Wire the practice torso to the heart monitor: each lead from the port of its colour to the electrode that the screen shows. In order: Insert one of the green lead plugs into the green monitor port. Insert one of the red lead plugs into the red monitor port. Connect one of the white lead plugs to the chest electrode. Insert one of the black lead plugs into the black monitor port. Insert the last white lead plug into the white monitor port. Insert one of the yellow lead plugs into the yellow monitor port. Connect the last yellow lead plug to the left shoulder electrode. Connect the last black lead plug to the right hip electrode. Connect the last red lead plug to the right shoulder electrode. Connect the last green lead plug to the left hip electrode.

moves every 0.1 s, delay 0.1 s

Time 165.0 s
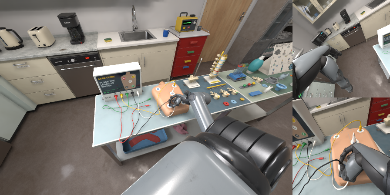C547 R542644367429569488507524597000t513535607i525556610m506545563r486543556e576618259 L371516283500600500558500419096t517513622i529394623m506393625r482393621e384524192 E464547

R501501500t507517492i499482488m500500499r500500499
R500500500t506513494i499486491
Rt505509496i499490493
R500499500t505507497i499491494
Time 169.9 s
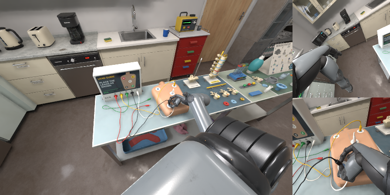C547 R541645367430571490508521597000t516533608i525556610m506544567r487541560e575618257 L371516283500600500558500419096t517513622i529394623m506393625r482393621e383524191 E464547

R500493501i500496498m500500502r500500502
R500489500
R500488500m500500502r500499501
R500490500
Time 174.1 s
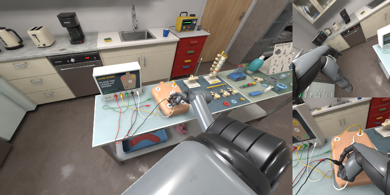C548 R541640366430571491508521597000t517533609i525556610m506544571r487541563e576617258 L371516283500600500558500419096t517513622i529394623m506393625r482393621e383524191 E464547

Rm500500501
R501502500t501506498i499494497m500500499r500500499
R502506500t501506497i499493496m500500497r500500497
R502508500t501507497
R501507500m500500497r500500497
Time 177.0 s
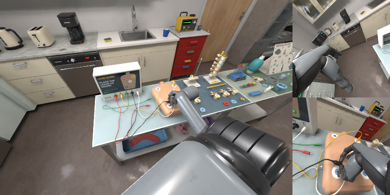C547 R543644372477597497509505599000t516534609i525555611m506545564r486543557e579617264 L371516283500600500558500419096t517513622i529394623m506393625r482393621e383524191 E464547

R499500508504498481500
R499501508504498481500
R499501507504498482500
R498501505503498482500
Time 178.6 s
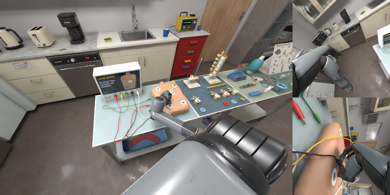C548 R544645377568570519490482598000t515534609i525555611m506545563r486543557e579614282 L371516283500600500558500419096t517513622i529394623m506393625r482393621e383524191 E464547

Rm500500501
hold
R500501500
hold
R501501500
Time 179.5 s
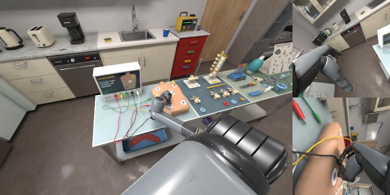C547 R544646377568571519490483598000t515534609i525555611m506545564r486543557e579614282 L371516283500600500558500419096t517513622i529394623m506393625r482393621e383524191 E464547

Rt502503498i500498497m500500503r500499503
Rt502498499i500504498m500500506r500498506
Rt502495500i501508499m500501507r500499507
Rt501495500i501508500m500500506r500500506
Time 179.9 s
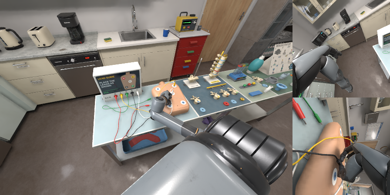C547 R544646377568571519490483598003t517532608i525559609m506545570r487541563e579615282 L371516283500600500558500419096t517513622i529394623m506393625r482393621e383524191 E464547

Rm500499505r500499504
Ri500501500
hold
hold
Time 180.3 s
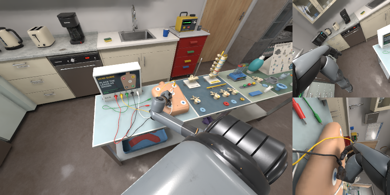C547 R544646377568571519490483598008t517529608i526564609m506544574r487540567e579615282 L371516283500600500558500419096t517513622i529394623m506393625r482393621e383524191 E464547

R497500498501500500500
R493500497503500501500
R492500496504500501500
R494500497503500501500
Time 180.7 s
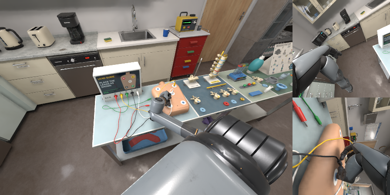C548 R542646376568571521491480597008t517528608i525564609m506544575r487540567e578615282 L371516283500600500558500419096t517513622i529394623m506393625r482393621e383524191 E464547

R497500498
hold
hold
hold
hold
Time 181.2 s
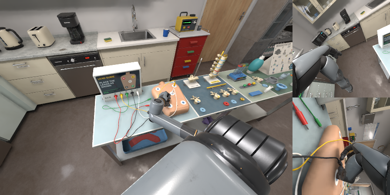C548 R541646376567571522491478597008t517528608i525564609m506544575r487540567e578615281 L371516283500600500558500419096t517513622i529394623m506393625r482393621e383524191 E464547

R499502501
R499503502
R499504501
R500504500
R500504500t501500500
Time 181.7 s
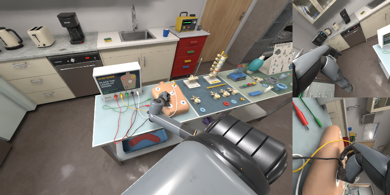C547 R541647376567570523491478597008t517528608i525564609m506544575r487540567e577616282 L371516283500600500558500419096t517513622i529394623m506393625r482393621e383524191 E464547

Rt501504500i499496500
Rt501505500i499495500
Ri499495500
R501504499i500494499
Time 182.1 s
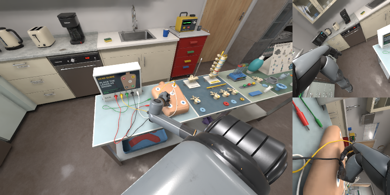C547 R540647377567570523491477597004t516532607i525562609m506544575r487540567e577616282 L371516283500600500558500419096t517513622i529394623m506393625r482393621e383524191 E464547

hold
Rt500502500i499495500
Rt501501499i500497499
Rt502506497i500493496m500500497r500500498
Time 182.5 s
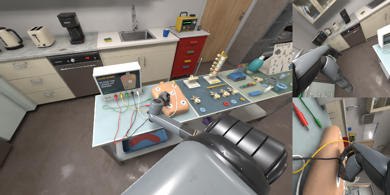C547 R540647377567570523491477597001t517534608i525559609m506544575r487540567e577616282 L371516283500600500558500419096t517513622i529394623m506393625r482393621e383524191 E464547

Rt502511494i499489493r500500497
Ri499488493m500500497r500500497
Rt502512495m500500497r500500497
Ri499487493m500500497r500500497
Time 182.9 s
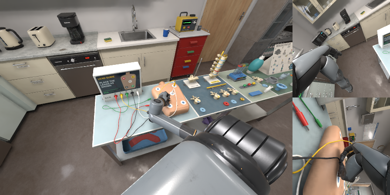C547 R540647377567571523491477597000t517535606i525558608m506544572r487540564e577616282 L371516283500600500558500419096t517513622i529394623m506393625r482393621e383524191 E464547

Rm500500497r500500497
Rm500500497r500500497
hold
R500500500500500500500t504515492i499484490m500500497r500501498
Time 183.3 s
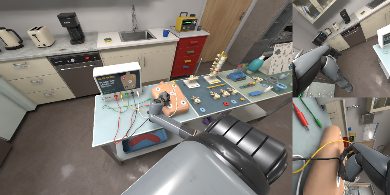C547 R540647377567571523491477597000t516535607i525558609m506544568r487540560e577616282 L371516283500600500558500419096t517513622i529394623m506393625r482393621e383524191 E464547

R501499500t504518490i498481488m500500497r500501498
R501497499499500500500
R501492498499500503500t504514493i499484490m500501498r500501498
R501488498498501508500t504510496i499488493m500501498
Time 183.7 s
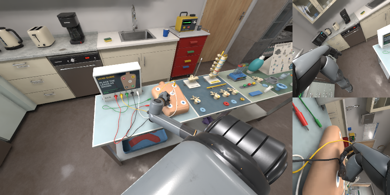C548 R541646376567571523491478597000t515535607i525558610m506544564r487541558e577616281 L371516283500600500558500419096t517513622i529394623m506393625r482393621e383524191 E464547

R501489498497501513500t503508497i499490494r500501499
R502491497497501516500t503508497r500501499
R502493497497501518500r500501500
R502493497496501518500
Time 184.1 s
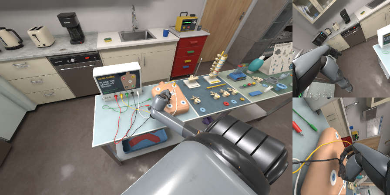C547 R541642375554582519496480598000t516535607i525557610m506545563r486542556e579616278 L371516283500600500558500419096t517513622i529394623m506393625r482393621e383524191 E464547

R502493497496501518500
R502493497497501518500
R502493497497501518500
R502494497496501518500e502499490
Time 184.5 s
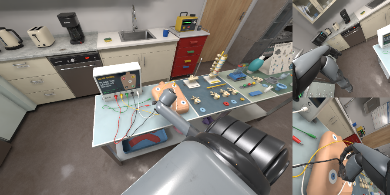C548 R540640374530595514502485599000t516535607i525557610m506545563r486543556e579616272 L371516283500600500558500419096t517513622i529394623m506393625r482393621e383524191 E464547

R503496497496501518500
R503497496497501518500
R504498496497501518500
R504499496496501518500
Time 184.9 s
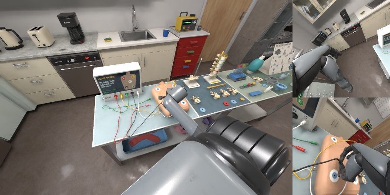C548 R540638372503600508506491599000t516535607i525557610m506545563r486543556e579616267 L371516283500600500558500419096t517513622i529394623m506393625r482393621e383524191 E464547

R504499496496501518500
R504499496496502518500
R504499496496501518500
R504500495497501519500
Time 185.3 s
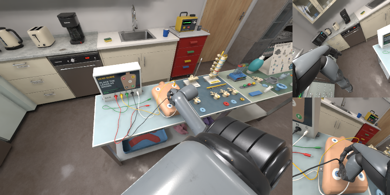C547 R541638370477597503509499600000t516535607i525557610m506545563r486543556e579616262 L371516283500600500558500419096t517513622i529394623m506393625r482393621e383524191 E464547

R504500496497501518500
R504499496496501518500
R503499496496501518500
R503501496497501517500
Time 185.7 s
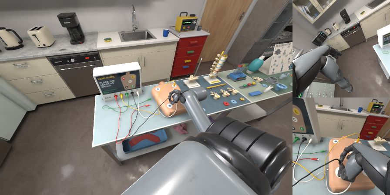C547 R542637368451587498509507599000t516535607i525557610m506545563r486543556e578616258 L371516283500600500558500419096t517513622i529394623m506393625r482393621e383524191 E464547

R504503496497501516500
R504505496497501514500
R502505497498501510500
R501504499499500506500
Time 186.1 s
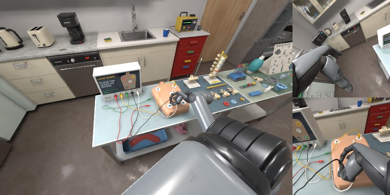C547 R543638366432573495508514599000t516535607i525557610m506545563r486543556e577617255 L371516283500600500558500419096t517513622i529394623m506393625r482393621e383524191 E464547

R501503500499500503500t503509496i499489494m500500501
hold
R500501500
hold
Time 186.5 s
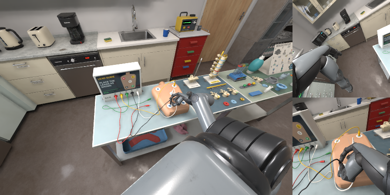C548 R543639366427569495508516598000t516535607i525557610m506545563r486543556e576617255 L371516283500600500558500419096t517513622i529394623m506393625r482393621e383524191 E464547

hold
hold
R499502500498500501500
R498504501496500502500
R499505501496500502500
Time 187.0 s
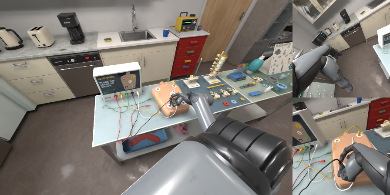C547 R542640366427568493508518598000t516535607i525557610m506545563r486543556e576617255 L371516283500600500558500419096t517513622i529394623m506393625r482393621e383524191 E464547

R500505500
R500505500
R500505499
R500505499
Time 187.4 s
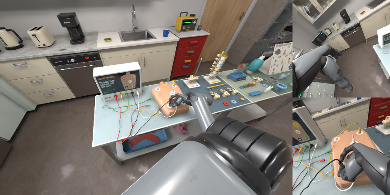C548 R542642366426567492507520598000t516535607i525557610m506545563r486543556e576617256 L371516283500600500558500419096t517513622i529394623m506393625r482393621e383524191 E464547

R501505500t503510495i499489493
R501504500t503513494i499487492
Rt503515493i499485490
Rt504517492i499483489
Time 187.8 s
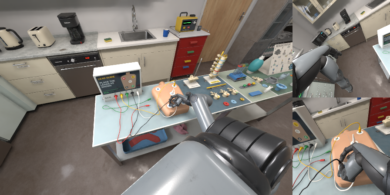C547 R542643366426567492507520598000t516535607i525557610m506545563r486543556e576617256 L371516283500600500558500419096t517513622i529394623m506393625r482393621e383524191 E464547

Rt504519490i498481487
Rt505521488i498480485
hold
hold
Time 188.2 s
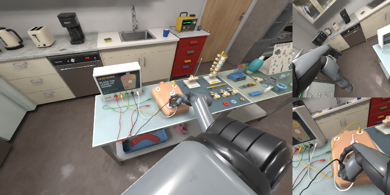C547 R542643366426567492507520598000t515535607i525557610m506545563r486543556e576617256 L371516283500600500558500419096t517513622i529394623m506393625r482393621e383524191 E464547

hold
R500504500t506523487i498477483
R500507500500500499500t506524486i498477482
R500508500500500498500
R501509500500500496500
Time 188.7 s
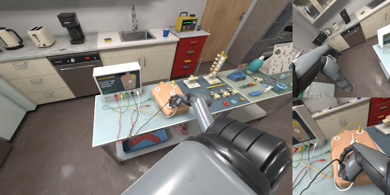C547 R542644366426567492507520598000t515535607i525557610m506545563r486543556e576617256 L371516283500600500558500419096t517513622i529394623m506393625r482393621e383524191 E464547

R501510500500500495500
R501511500499500495500
R501510500499500496500
R501510501
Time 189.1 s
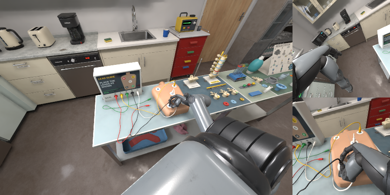C547 R542645367430571492508518598000t514535607i525557610m506545563r486543556e576617257 L371516283500600500558500419096t517513622i529394623m506393625r482393621e384524192 E464547

R502509500
R502510500
hold
hold
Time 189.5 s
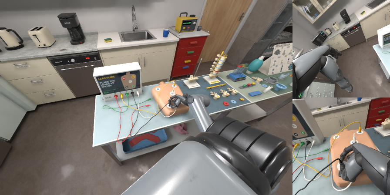C547 R542646367432573493509518598000t514535606i525557610m506545563r486543556e576617257 L371516283500600500558500419096t517513622i529394623m506393625r482393621e384524192 E464547

R501502501499500500500
R500502500
R500499500
R499496500
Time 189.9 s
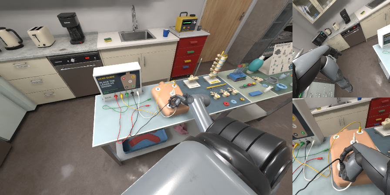C547 R542645366432573492509519598000t514536607i525557610m506545563r486543556e576617256 L371516283500600500558500419096t517513622i529394623m506393625r482393621e383524191 E464547

R499494500t507517491i499483487m500500502r500499502
R500493500t505503498i500496495m500500506r500497506
R503492501t504493501i501506499m500498509r500499506
R504490501501500499500t504492501i501508499m500499508r500499506
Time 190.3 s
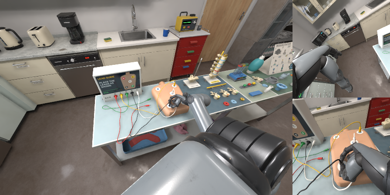C548 R542644366431572492509519598000t514535607i525557609m506544568r487541560e576617255 L371516283500600500558500419096t517513622i529394623m506393625r482393621e383524191 E464547

R504485500501501496500t504492501i501508500m500500506r500500506
R502479501502502493500t501497500i500503500
R497470502504502489500r500500502
R490465503504502485500
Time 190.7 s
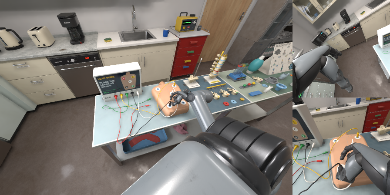C547 R543636367437577495512516598010t518528608i526565609m506544575r487540567e578616256 L371516283500600500558500419096t517513622i529394623m506393625r482393621e383524191 E464547

R483467504503501482500
R477476506502501482500
R469489509502501482500
R461500511502500481500
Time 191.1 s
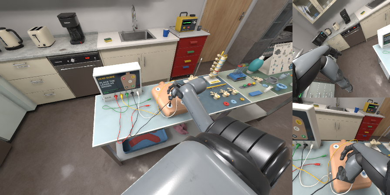C547 R536625369459591500517507598009t517528608i526564609m506544575r487540567e580616265 L371516283500600500558500419096t517513622i529394623m506393625r482393621e383524191 E464547

R457505511501499481500
R457506511501499481500
R457507511500499481500
R457508511500498481500
